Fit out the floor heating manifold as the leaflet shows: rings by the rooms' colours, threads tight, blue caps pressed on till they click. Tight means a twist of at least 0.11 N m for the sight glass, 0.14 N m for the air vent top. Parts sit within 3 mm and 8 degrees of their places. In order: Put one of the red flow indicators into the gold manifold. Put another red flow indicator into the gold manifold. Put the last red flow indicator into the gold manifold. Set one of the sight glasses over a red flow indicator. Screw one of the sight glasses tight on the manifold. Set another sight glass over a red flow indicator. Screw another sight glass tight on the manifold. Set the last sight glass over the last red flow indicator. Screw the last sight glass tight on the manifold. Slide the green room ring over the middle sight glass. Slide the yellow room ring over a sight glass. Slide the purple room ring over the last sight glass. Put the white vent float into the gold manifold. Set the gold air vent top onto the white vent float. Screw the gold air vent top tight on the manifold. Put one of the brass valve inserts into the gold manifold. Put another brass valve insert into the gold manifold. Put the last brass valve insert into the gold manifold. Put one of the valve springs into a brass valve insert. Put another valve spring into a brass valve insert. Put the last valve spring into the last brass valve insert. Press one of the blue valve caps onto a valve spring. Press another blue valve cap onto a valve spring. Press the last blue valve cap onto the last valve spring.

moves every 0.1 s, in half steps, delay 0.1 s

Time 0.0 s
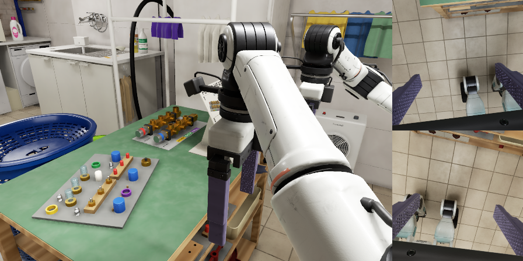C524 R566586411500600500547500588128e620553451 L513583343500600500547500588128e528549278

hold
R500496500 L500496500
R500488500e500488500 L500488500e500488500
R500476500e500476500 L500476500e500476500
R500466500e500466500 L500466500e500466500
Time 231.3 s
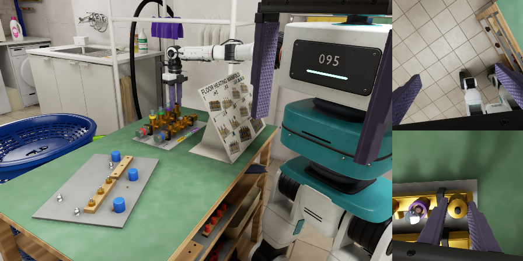C524 R472618582500600500568500574034e538545545 L527537324500600500445500584128e592503306

R500500500500584500500e498504499
R500500500500602500500
R500500500500606500500
R500500500500606500500e498506499
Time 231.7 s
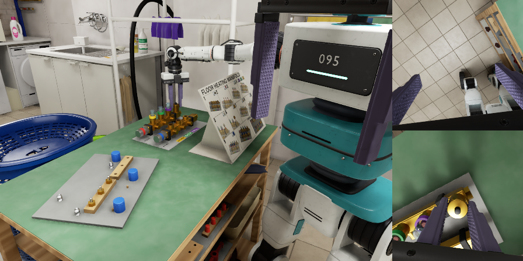C524 R472618582500600500596500529034e537545545 L527537324500600500445500584128e592503306

R500500500500606500500
R500500500500606500500
R500500500500604500500e499508497
R500500500500604500500
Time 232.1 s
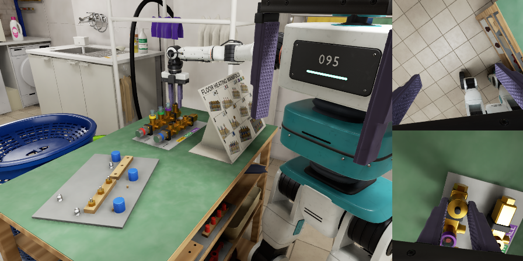C524 R472618582500600500587500450034e537546545 L527537324500600500445500584128e592503306

R498500499500606500500
R500500500500606500500e498506499
R500500500500600500500
R500500500500564500500
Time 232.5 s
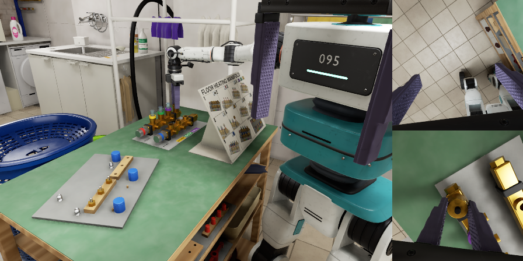C524 R472618582500600500525500403035e537547544 L527537324500600500445500584128e592503306

hold
R500500500500504500500
hold
R500500500500504500500
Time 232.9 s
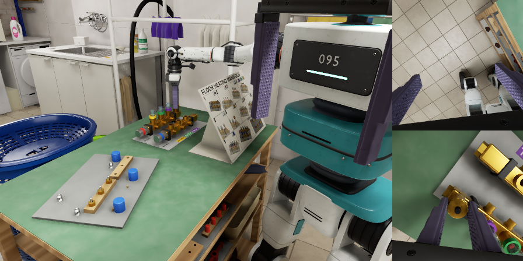C524 R472618582500600500497500400034e537548544 L527537324500600500445500584128e592503306

R500500500500522500500
R500500500500538500500
R500500500500530500500e501508498
hold
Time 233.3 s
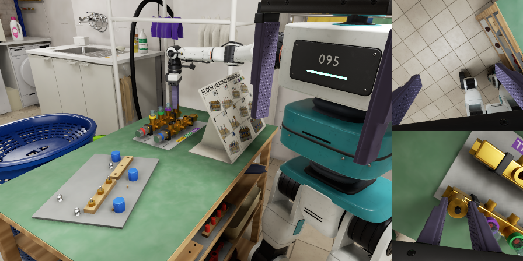C524 R472618582500600500483500401034e537547544 L527537324500600500445500584128e592503306

hold
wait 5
R502500501500502500514
R502500501500502500509
hold
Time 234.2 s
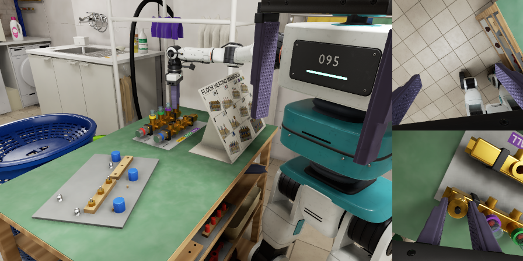C524 R472618582500600500478500402034e537548544 L527537324500600500445500584128e592503306

hold
R498488499
R498464499
R496444483500494500500
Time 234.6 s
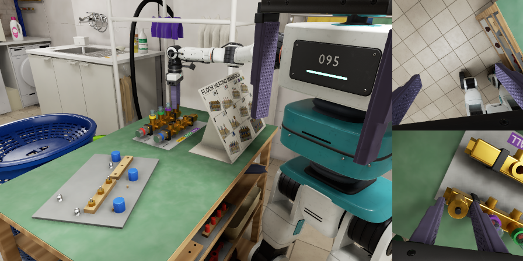C524 R473617582500600500477500403043e537548544 L527537324500600500445500584128e592503306

R489436455500484500500
R483446432501474498500e506498502
R477466414501466498500
R472482404498464499500
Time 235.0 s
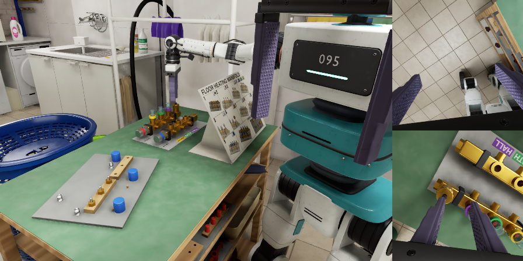C524 R470605573500600500489500401043e539546545 L527537324500600500445500584128e592503306

R475490403498462499500
R475496403498462499500e484500496
R473498402498462499500e479500494
R473500402498464499500e477496493
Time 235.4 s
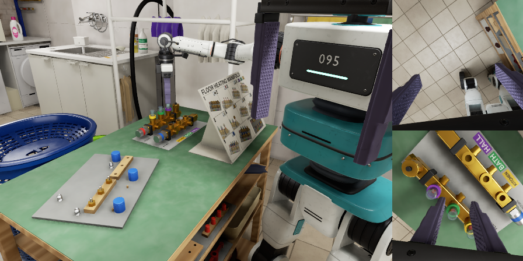C524 R464602552500600501517501402043e538546545 L527537324500600500445500584128e592503306

R473502402498464499500
R474504405498462499500
R474506405498462499500
R474506405497464501500
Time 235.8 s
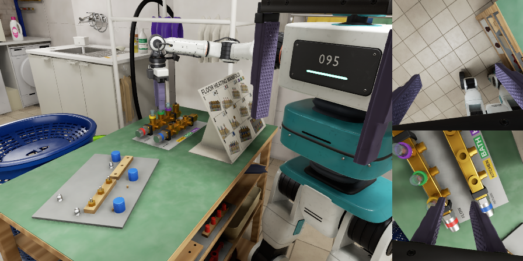C524 R458602531501600501545501411043e531543543 L527537324500600500445500584128e592503306

R474506405497464501500
R475506403498462499500
R475508403498462499500
R472508404497464501500
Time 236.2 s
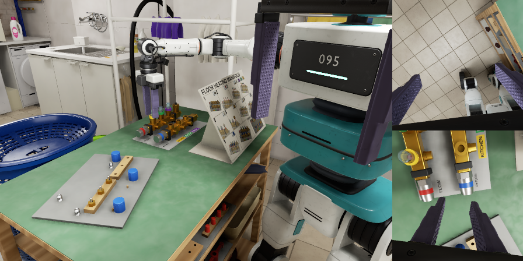C524 R452604509501600501568500427043e521538539 L527537324500600500445500584128e592503306

R474510405499464502500
R474510405499462502500
R474510405498462499500e441472446
R472510404498464499500e440470439
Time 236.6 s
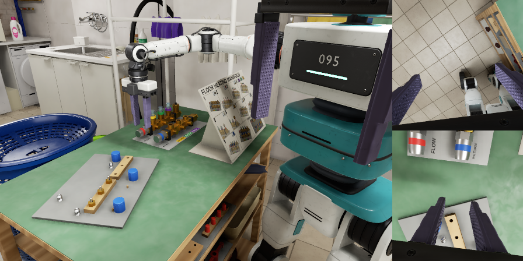C524 R446606488500600501586500450043e508532530 L527537324500600500445500584128e592503306

R472510404499464502500e445474436
R474514405499464502500
R475516403498464499500
R475514403498462499500
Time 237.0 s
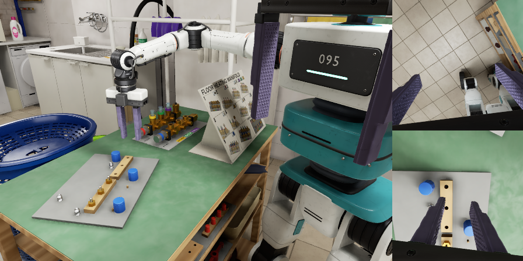C524 R440609467500600501597500476043e495526515 L527537324500600500445500584128e592503306

R474516405499462502500
R474518405499464502500
R472520404497464501500
R472522404497462501500
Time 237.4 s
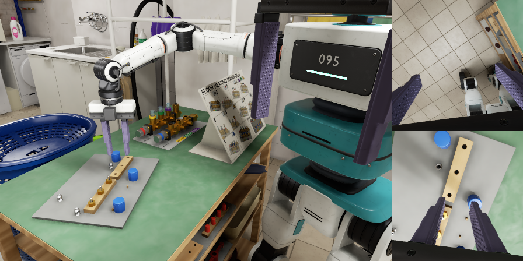C524 R434612445501600501600499504043e485526496 L527537324500600500445500584128e592503306

R474526405499462502500
R478530417499468502500
R484534440499478502500
R489526466499488502500
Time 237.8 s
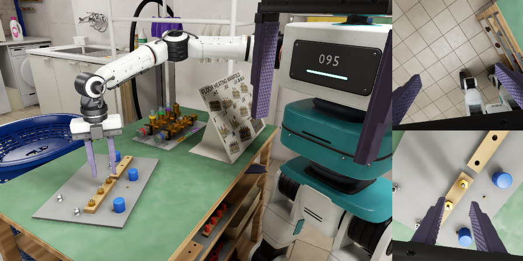C524 R428618425501600500595499532043e480532475 L527537324500600500445500584128e592503306

R494512487
hold
hold
hold
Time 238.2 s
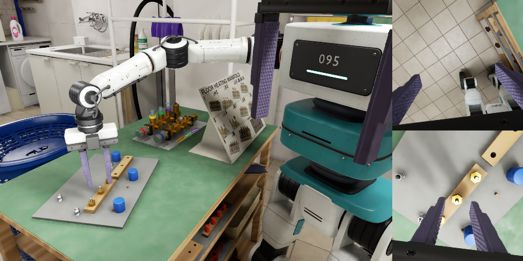C524 R427622420500600500593500537043e480534469 L527537324500600500445500584128e592503306

hold
R499500502
hold
R497500501
hold
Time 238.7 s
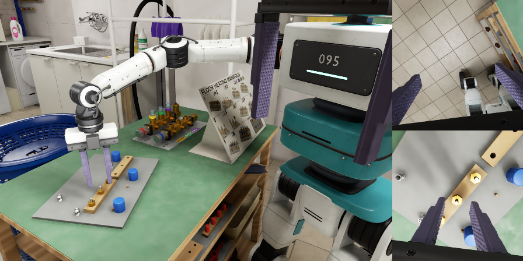C524 R427622421500600500593500536043e480534470 L527537324500600500445500584128e592503306

hold
hold
R500518500500500500486
R500536500
R500538500
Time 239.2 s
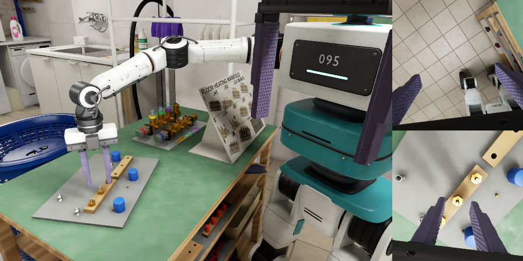C524 R427623421500600500593500536043e480535469 L527537324500600500445500584128e592503306

R498530499
R500516500
R500504500
hold
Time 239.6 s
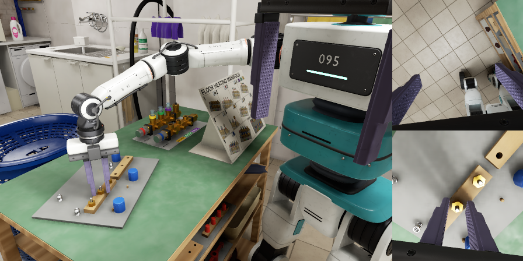C524 R427630421500600500593500536029e480539467 L527537324500600500445500584128e592503306

hold
hold
hold
R500500500500500500485
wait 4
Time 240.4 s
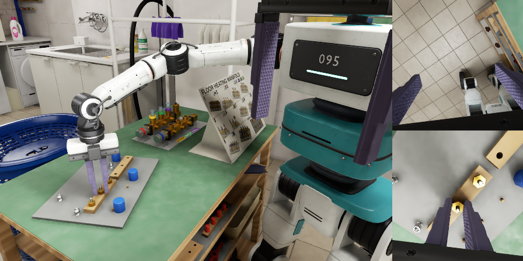C524 R427630421500600500593500536020e480539468 L527537324500600500445500584128e592503306

hold
R500488500500498500493
R500464500e498472506
R503446514500498500500
R514440537500494500500
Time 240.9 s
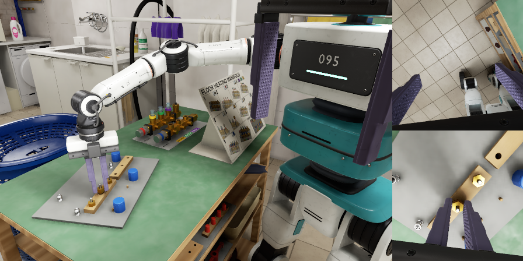C524 R426626421500600500593500537020e480536468 L527537324500600500445500584128e592503306

R525452563501490498504
R534470586501486498500
R538484596501484498500
R538488598499484497500
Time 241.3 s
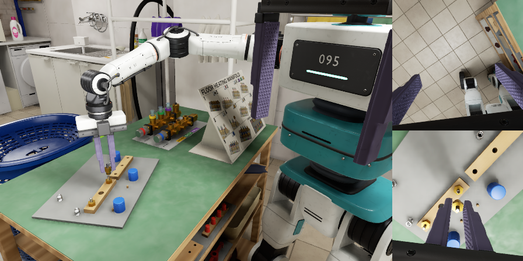C524 R432616433499600500590501544020e482528486 L527537324500600500445500584128e592503306

R538490598501484498500
R540492598501482498500
R540494598501482498500
R538494598501484498500
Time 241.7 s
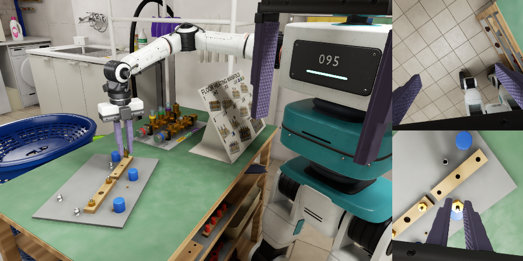C524 R440614455499600500583501555020e490528509 L527537324500600500445500584128e592503306

R538494598501484498500
R538494598501484498500
R538496598503482499500
R538496598503482499500
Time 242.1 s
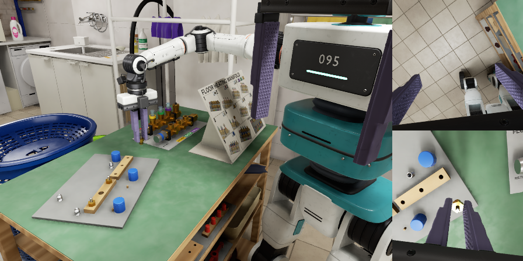C524 R449612477500600499576501565020e504532527 L527537324500600500445500584128e592503306

R540496598501484498500
R540498598500484500500e578532547
R538500598500484500500e579532541
R538500596501484498500e573528532
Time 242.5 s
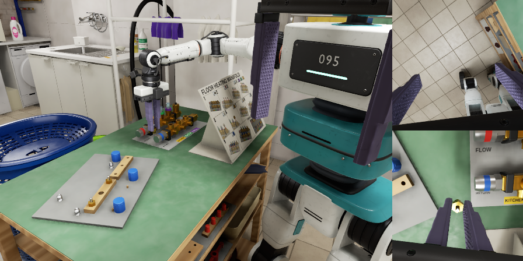C524 R458611499500600499566501575020e521538539 L527537324500600500445500584128e592503306

R538502598503484499500e570528524
R536504597503482499500
R532506585502484501500
R526512566502490501500
